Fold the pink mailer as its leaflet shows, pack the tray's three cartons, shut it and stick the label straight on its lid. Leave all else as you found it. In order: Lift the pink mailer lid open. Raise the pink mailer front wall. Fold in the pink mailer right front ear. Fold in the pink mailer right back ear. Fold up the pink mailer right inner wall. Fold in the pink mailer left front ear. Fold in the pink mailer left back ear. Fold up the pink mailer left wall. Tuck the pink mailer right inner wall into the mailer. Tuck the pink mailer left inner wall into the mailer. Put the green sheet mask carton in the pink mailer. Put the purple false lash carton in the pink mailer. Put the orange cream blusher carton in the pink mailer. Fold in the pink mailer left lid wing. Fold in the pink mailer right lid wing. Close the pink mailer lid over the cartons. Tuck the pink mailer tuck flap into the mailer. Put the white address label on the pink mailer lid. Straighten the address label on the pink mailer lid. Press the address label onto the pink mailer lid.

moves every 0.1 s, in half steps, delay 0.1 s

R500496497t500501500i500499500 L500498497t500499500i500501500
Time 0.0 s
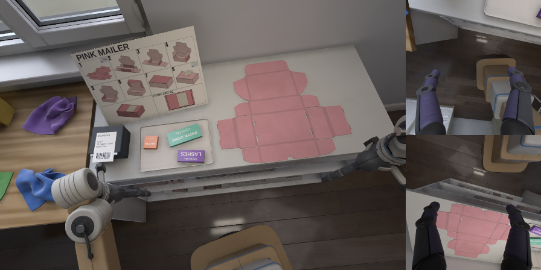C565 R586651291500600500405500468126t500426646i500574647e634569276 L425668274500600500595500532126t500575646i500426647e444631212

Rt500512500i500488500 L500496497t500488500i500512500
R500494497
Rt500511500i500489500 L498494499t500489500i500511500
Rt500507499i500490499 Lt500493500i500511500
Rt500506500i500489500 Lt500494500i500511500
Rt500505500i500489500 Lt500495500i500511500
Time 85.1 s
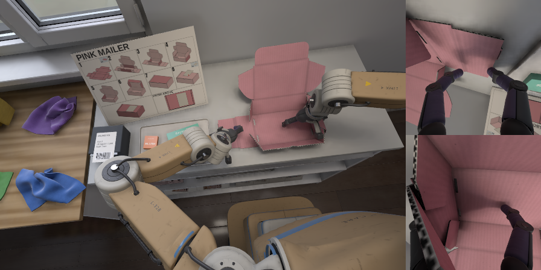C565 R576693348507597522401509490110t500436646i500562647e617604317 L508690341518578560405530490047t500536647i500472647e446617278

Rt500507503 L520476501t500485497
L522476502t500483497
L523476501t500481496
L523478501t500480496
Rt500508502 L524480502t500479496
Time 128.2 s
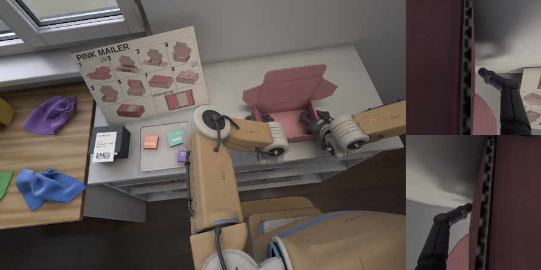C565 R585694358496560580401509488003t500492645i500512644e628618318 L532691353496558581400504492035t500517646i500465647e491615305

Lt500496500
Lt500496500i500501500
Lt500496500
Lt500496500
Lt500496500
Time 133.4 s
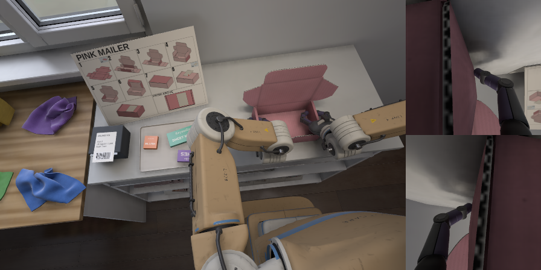C565 R586694358495560580401510487003t500492645i500511644e629618318 L532695353492562578400492496012t500508644i500480644e494617305

Li500507500
R497512500
hold
Lt500498500i500503499
Li500503499
hold
Li500504499
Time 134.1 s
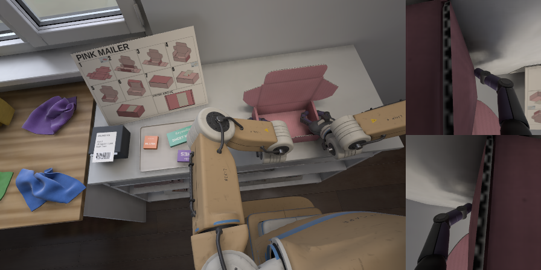C565 R586694358495560580401510487003t500492645i500511644e629618318 L532695353492562578400492497006t500509645i500486644e494616305

Li500504498
hold
Li500504498
Li500505498
hold
Lt500511500i500499500
Lt500515500i500496501
Lt500517501i500493502
Lt500508501i500492502
Lt500502501
Li500497501
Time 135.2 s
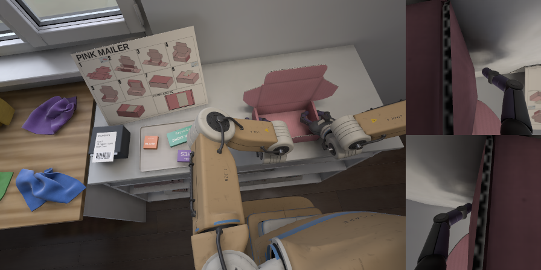C565 R586694358495560580401510487003t500492645i500511644e629618318 L533695353492562578400492497029t500525646i500479646e494616305

Lt500499500
Lt500499500
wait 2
L504504501
L504492498
L502492501
hold
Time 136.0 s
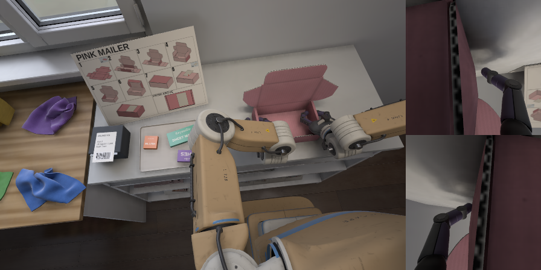C565 R586694358495560580401509487003t500492645i500511644e629618318 L533693352491561579401491495030t500523646i500477646e495620305

hold
hold
L502498504506498489500t500495500i500505500
L502496507505498481500
L499496504504498485500t500495500i500505500
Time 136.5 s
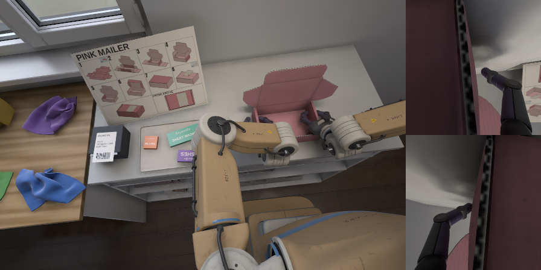C565 R586694358495560580401509487003t500492645i500512644e628618318 L533693353491559581400494494028t500523646i500478647e494620305

L499496502t500495500i500505500
Lt500495500i500505500
Lt500495500i500505500
Lt500495500i500501500
Lt500497500
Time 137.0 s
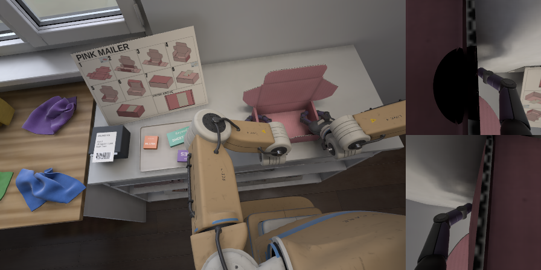C565 R586694358495560580401509487003t500492645i500511644e628618318 L533692353494558581400500493014t500514646i500484647e492618305

Lt500492496i500513495
L501506498t500485492i500525488
L503514500t500478488i500533482
L504518498i500525486
L503518497i500526485
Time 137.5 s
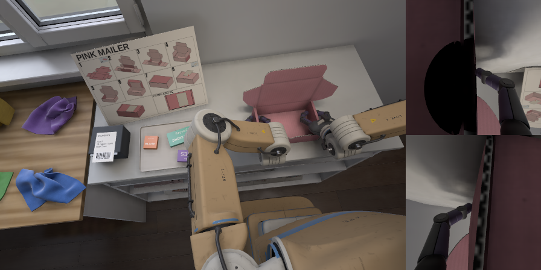C565 R586694358495560580401509487003t500492645i500512644e628618318 L533693354494558581400500493003t500511645i500491644e492618305

hold
R498514499
hold
hold
L504516495e520504501
Le540488505
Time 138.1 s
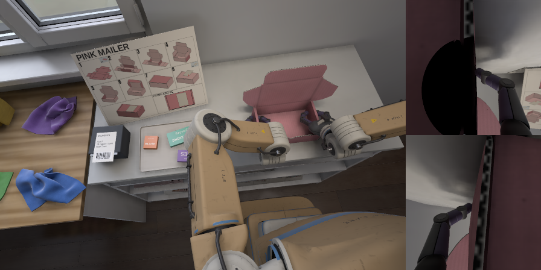C565 R586694358495560580401509487003t500492645i500512644e628618318 L533693354494559581400500492003t500511645i500491644e492617305

Le556472510
Le572466507
Le580470501
Le579474498
Le571482496
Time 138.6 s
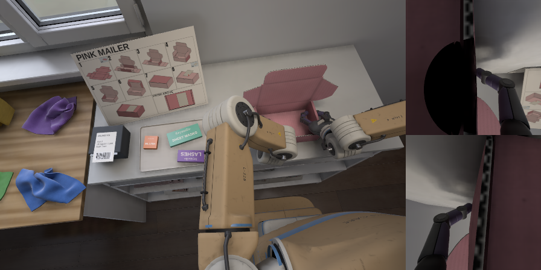C565 R586694358495560580401509487003t500492645i500512644e628618318 L533693354494558581400500493003t500511645i500492644e505607307

hold
R498512499
hold
hold
L503506497t500485493i500519490
L501496498t500496499i500506498
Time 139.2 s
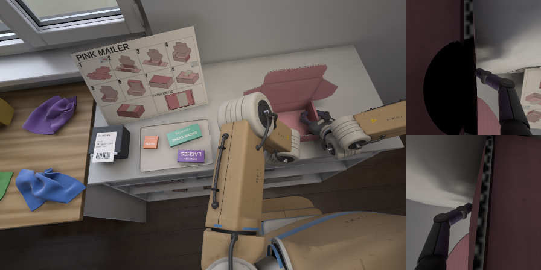C565 R586694358495560580401509487003t500492645i500512644e628618318 L533693354494559581400500493003t500511645i500492644e513602306

L503494500t500501500i500499500
Lt500503500i500497500
Lt500505500i500495500
L501496496t500501499i500498500e493508502
L501480483493498499500t500508500i500491501e473496501
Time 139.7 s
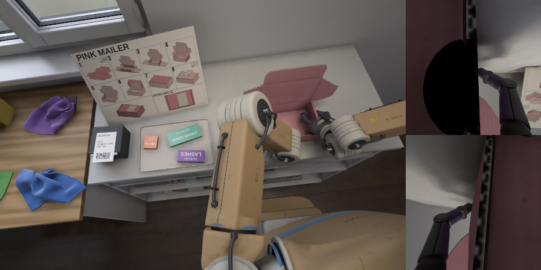C565 R586694358495560580401509487003t500492645i500512644e628618318 L533692354494558581400500493010t500515646i500488645e513602306

L500464469483496499500i500490501e455482504
L500454466477496499500t500507501i500489501e458464504
L500450469473496498500i500492500e464448499
L502450473470498499500i500495500e464440494
L502448473468500497500i500499500e462434489
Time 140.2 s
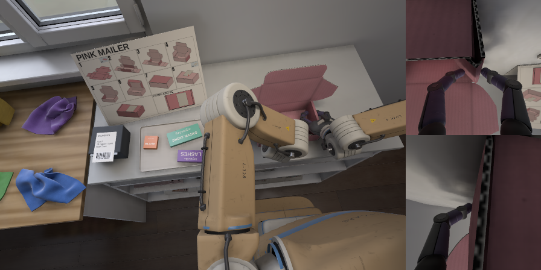C565 R586694358495560580401509487003t500492645i500512644e628618318 L534682346493572569400500490033t500523646i500474646e502591306

L503450477467500496500i500503500e462442487
L503456484468500497500i500504500
L500470490478500498500
L501488496
hold
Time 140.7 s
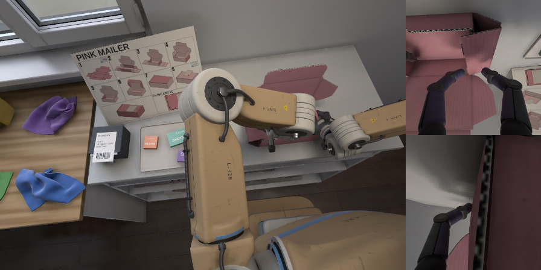C565 R585694358495560580401509487003t500492645i500512644e628618318 L534673341495586550400500490031t500524646i500476646e495582304

hold
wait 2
L497498497
L497500497
hold
hold
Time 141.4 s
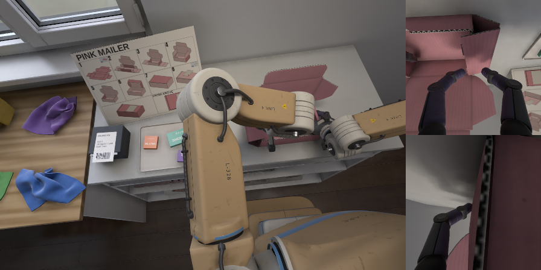C565 R585694358495560580401509487003t500492645i500512644e628618318 L534673341495587550400500490031t500524646i500477646e495581304

hold
L487498500500500484500t500502500i500498500
L474498500501500470500t500505500i500495500
L467500499501500464500
L469500500501500464500t500505500i500495500
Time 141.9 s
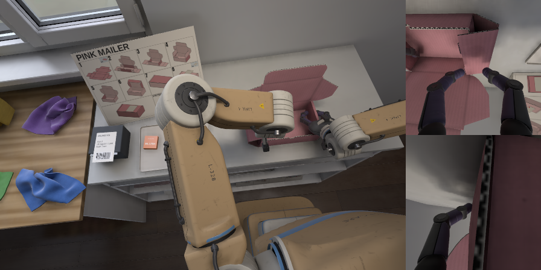C565 R585694358495560580401510487003t500492645i500512644e628618318 L531673342507586550401514490036t500527646i500474646e484583302

L469498500501502464500i500496500
L469500500501502464500t500502500
L473506501501502464500
Re484520492 L477512499502502463500t500501500e422550438
R500512500 L480516499502502463500
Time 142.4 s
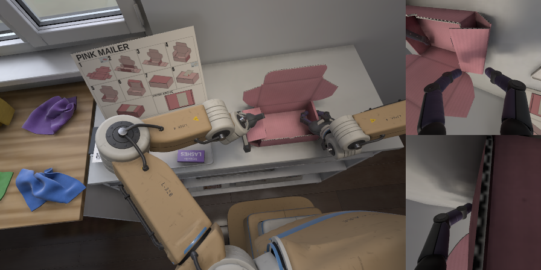C565 R585694358495560580401509487003t500492645i500511644e628618318 L524674342535579550411545491045t500531646i500469646e455594290

L483520499501502464500
L486524501502502463500
L492526501502502463500
L507528501501504464500
L524526502501504470500
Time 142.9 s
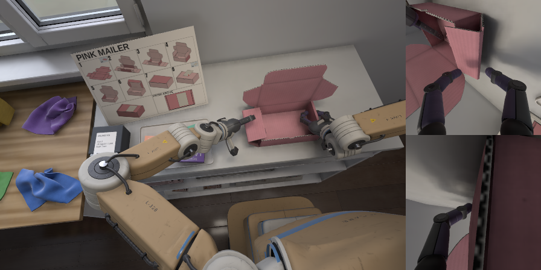C565 R585694358495560580401510487003t500492645i500511644e629618318 L521680343559563550430571492045t500531646i500469646e442607276

L539508503
L547490503502498501500
L546484501502496517500
L540486499503494528500
L531492500503494534500e541466551
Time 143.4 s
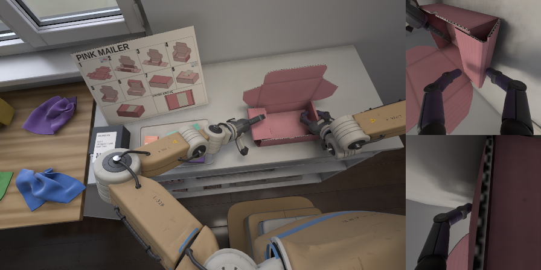C565 R585694358495560580401510487003t500492645i500511644e629618318 L531681344560562551432573493046t500532646i500469646e446612280

L526496500505492535500e552466556
L517498504508492535500t500495499i500506499e558472553
L511498509512492536500t500490498i500513497e562474551
L505498512512492536500t500484496i500520494
L504500514512490536500t500486496i500518495
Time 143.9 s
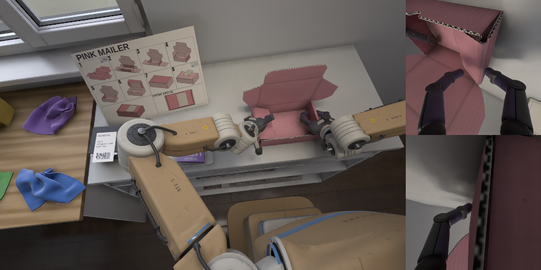C565 R585694358495560580401510487003t500492645i500511644e628618318 L535681346533573560412546492029t500525645i500480644e462603295

L504502514513490534500t500504501i500492502
L505502512512492533500t500509503i500486505
L505506512510496535500t500511503
L505510512511496537500t500506502
L504514511509496539500e610508523
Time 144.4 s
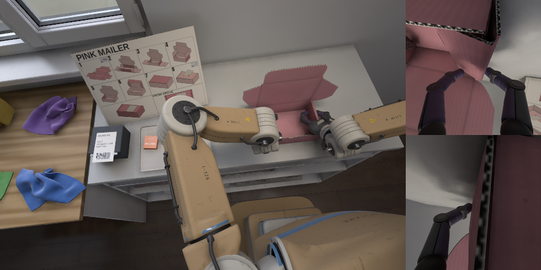C565 R585694358496560580401510488003t500492645i500511644e628618318 L536682349509572568403521491041t500531647i500474647e480601304

L501516511512496536500i500499500e604512515
L491528514518496525500t500499500e571534504
L480540515524496515500t500497499
L478532511518498507500t500496499
Lt500497499
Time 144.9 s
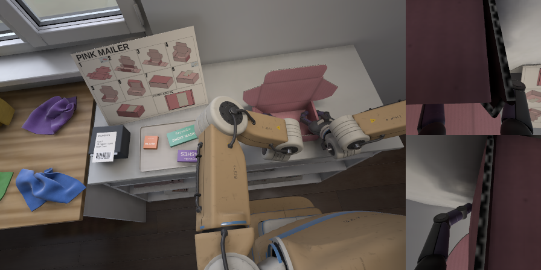C565 R585694358496560580401510488003t500492645i500512644e628618318 L534690353492561579401501490044t500531647i500470647e500608307

L496500499i500502499
hold
Li500503500
Li500503500
L498502499503500500500t500495500i500501500
L498506499506500499500i500499500
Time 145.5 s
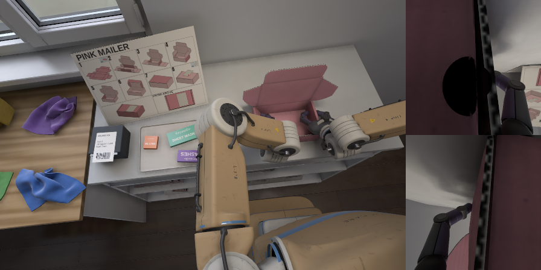C565 R585694358496560580401510488003t500492645i500512644e628618318 L533690353492560579401500490042t500529646i500471647e500610307

L497508497507500498500t500495500i500499500
Lt500495500
Lt500495500
Lt500495500
Lt500495500
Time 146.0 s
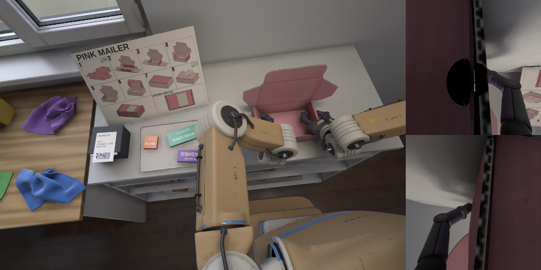C565 R585694358496560580401510488003t500492645i500512644e628618318 L533692353493557582401502490034t500520646i500470647e500612307

Lt500495500
Lt500495500
Lt500495500
Lt500495500
Lt500495500
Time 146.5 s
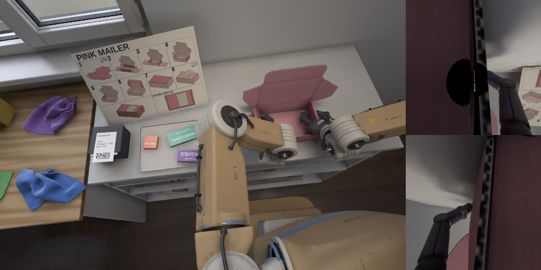C565 R585694358496560580401510488003t500492645i500512644e628618318 L533691353493557582401502490027t500513646i500469647e500612307

Lt500496499i500506499
Lt500490495i500518495
Lt500484491i500528491
Lt500481489i500528489
Lt500480489i500519493
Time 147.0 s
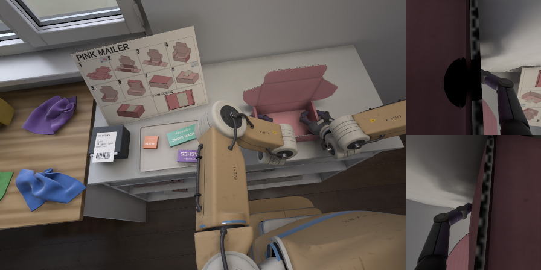C565 R585694358496560580401510488003t500492645i500511644e628618318 L532692354493557582401502490011t500509645i500481644e500612307

Lt500481489i500511496
L505498497500500500500t500477488i500515494
L505504497500500503500i500516494
L507510495499500504500
L508514496498500506500t500480489i500517493
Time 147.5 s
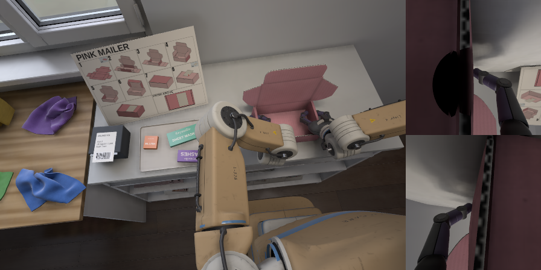C565 R585694358496560580401510488003t500492645i500511644e628618318 L532692354491557582401500489003t500505644i500486643e500612306

L508516496498500506500i500521491
L508516496499500504500
L508514496497500503500
hold
hold
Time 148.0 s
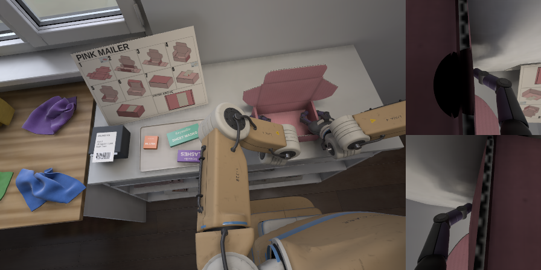C565 R585694358496560580401510487003t500492645i500511644e628618318 L532692354489557581401496490003t500506644i500486643e502613306

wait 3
L508516496499500502500t500483491i500517493
L508516496499500504500t500485493i500514495
L508518496t500486494i500512496
L507518498499498504500t500487494i500510497
L505516497499498504500t500487494i500509497
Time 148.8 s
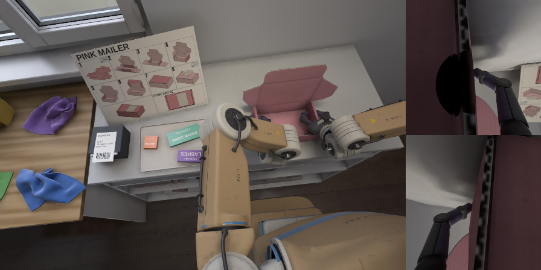C565 R585694358496560580401510487003t500492645i500512644e628618318 L532693354489557581401494490003t500506645i500486643e502613306

L505516497501498506500t500488494
Li500508498
L507516498502498504500t500488495
L507518498t500489495i500508498
L507518498503498505500i500508498
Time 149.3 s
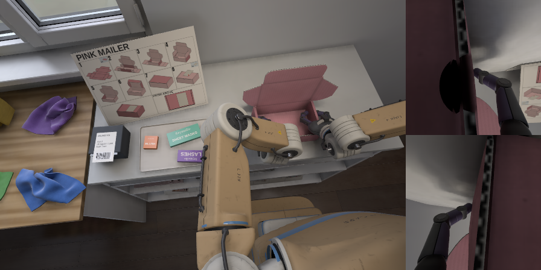C565 R585694358496560580401510487003t500492645i500511644e628618318 L532693353488559580401491491004t500506645i500486643e503613306

Li500507498
hold
L506518499
hold
L506518499
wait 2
L503508500t500494498i500504499
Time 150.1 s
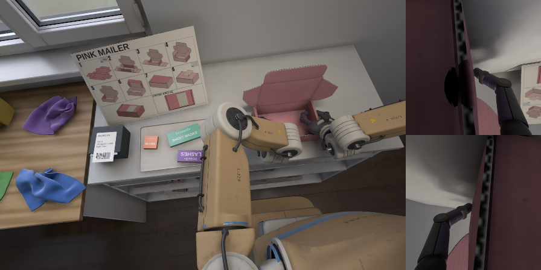C565 R585694358496560580401510488003t500492645i500511644e628618318 L532694353488560579401491492004t500507645i500486644e503613306

L501498498t500499500i500501500
L501496498t500502500i500498500
L500498500t500504500i500496500
Lt500505500i500496500
L503496497503498500500t500500499i500501500
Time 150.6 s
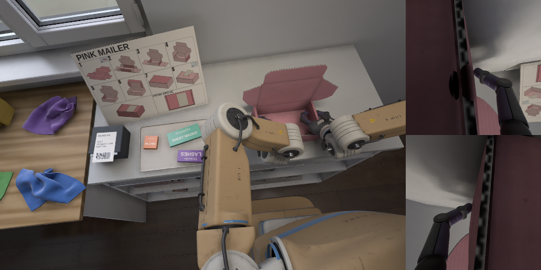C565 R585694358496560580401510488003t500492645i500512644e628618318 L532693353487559580401490491010t500510646i500482644e503614306

L506480484496498492500t500512500i500495501
L509462474487498484500e476460507
L506452471480498483500t500511501i500496502e481428505
L504448470473498488500t500505500e480416502
L503448471469498493500e480414496
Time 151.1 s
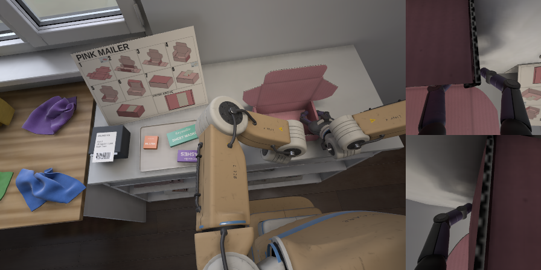C565 R585694358496560580401510488003t500492645i500512644e628618318 L533685348492568573400499490028t500522646i500478646e499601307

L503448474467498496500i500500501e481416492
L502450478466500498500e479424488
L497452482467504499500t500506500i500493500e469436485
L476468485477516499500t500518500i500482500
L452482486486528501500t500523500i500476500
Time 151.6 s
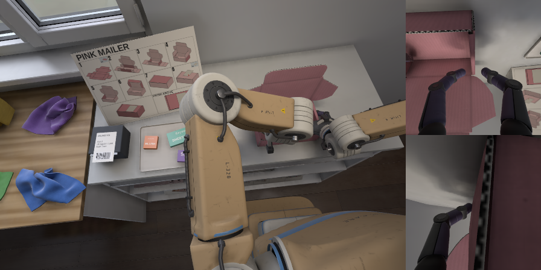C565 R585694358496560580401510488003t500492645i500512644e628618318 L533673342495586551400499492035t500526646i500475647e490584304

L439488489490534502500i500481500
L436490489493536505500
L439490489493536505500
L438490490493536505500
L436490489492536504500
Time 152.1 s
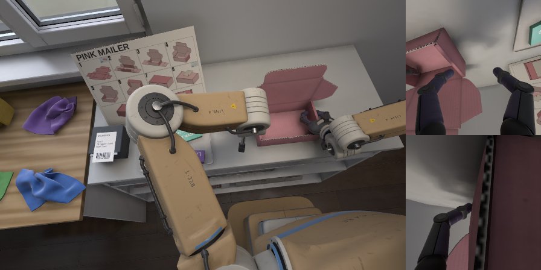C565 R585694358496560580401510488003t500492645i500512644e628618318 L517671339507590544403496524077t500547646i500453647e464583294

L436492489493534502500
L434496492495534503500e439502448
L433500494493536505500e451502452
L429504496493536505500
L424508497493536505500
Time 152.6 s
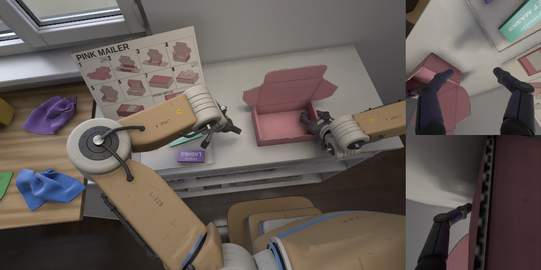C565 R585694358496560580401510487003t500492645i500511644e628618318 L501670337517592535415496552077t500547646i500453647e450584282

L422508498493536505500
L420510499493536505500
L423510499493534505500
L420512499495536506500
L423510499495536506500
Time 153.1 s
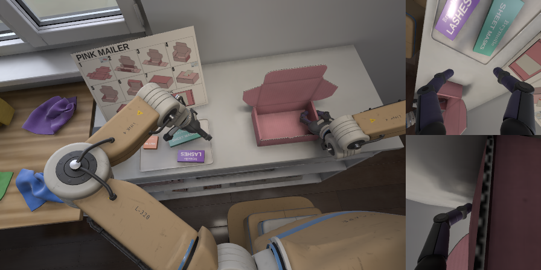C565 R585694358496560580401510487003t500492645i500511644e628618318 L477673336524595521439497579077t500547646i500453647e442587273

L423510499493536505500e506516515
L423510499493534505500e512518523
L429512498495532506500e516518528
L457506498496522505500
L488500498
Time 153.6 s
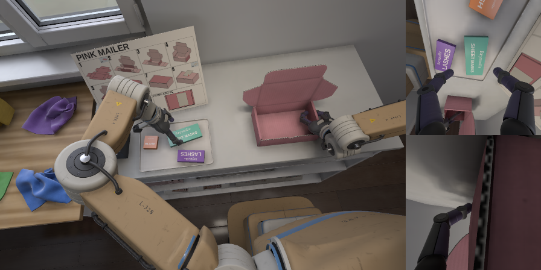C565 R585694358496560580401510487003t500492645i500511644e629618318 L458677336525596510464500593077t500547646i500453647e444591277

hold
hold
hold
hold
L504496498
hold
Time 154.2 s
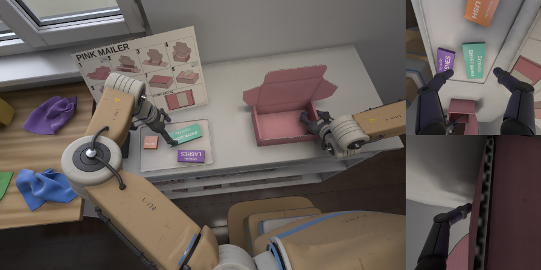C565 R585694358496560580401510487003t500492645i500511644e628618318 L457677336525597508468501595077t500547646i500453647e445591278

L503496500
hold
hold
L525526508t500501500i500499500
L547554515
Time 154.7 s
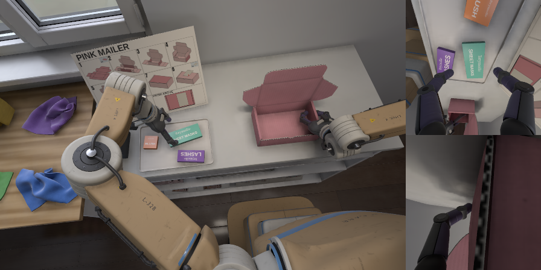C565 R585694358496560580401510487003t500492645i500511644e628618318 L457677336525597508468501595077t500547646i500453647e445591278

L544560516
L528550510
L516544506
L507536501
L501520498
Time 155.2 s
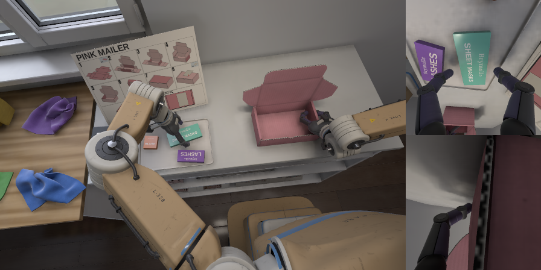C565 R585694358496560580401510488003t500492645i500511644e628618318 L465691340525597507468501595079t500548646i500453647e449599284

hold
hold
Lt500494500i500506500
Lt500488500i500512500
hold
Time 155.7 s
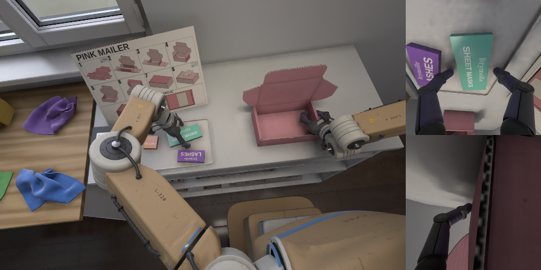C565 R585694358496560580401510488003t500492645i500511644e628618318 L465694340525597508468501595074t500545646i500455647e449601284

Lt500489500i500512500
Lt500499500i500503500
Lt500495500i500508499
Lt500492499i500513498
Lt500491498i500513497
Lt500490498i500515497
Lt500490498
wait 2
L507472498
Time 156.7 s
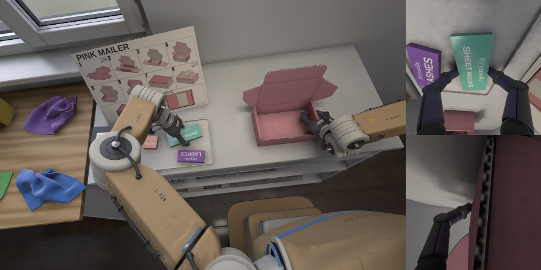C565 R585694358496560580401510487003t500492645i500511644e628618318 L465694340525597508468501595053t500535646i500465647e449601284

L515446497
L535436495502504501500
L556442495500508500500
L575452494498510499500
L589460493498512499500
